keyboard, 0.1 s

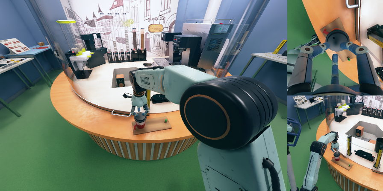R -25 463 413, 0 100 0, 75 0 67, 32, tips 0 -24 147, 21 12 147, -21 12 146. Base. Camera 612, 0 62 79, 100 0 0

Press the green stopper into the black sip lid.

> d19 f2 w2 k1 z8
